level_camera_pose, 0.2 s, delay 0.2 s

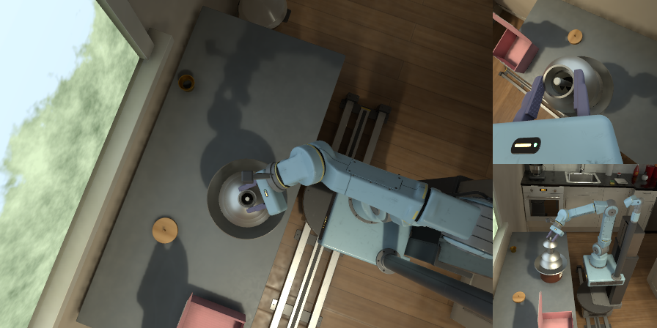R -3 808 19, -75 60 -28, -35 1 94, 44. Base. Camera 1950, 0 99 10, 100 0 0
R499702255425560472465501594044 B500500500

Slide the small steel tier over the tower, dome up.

R499711255425560471465501594035
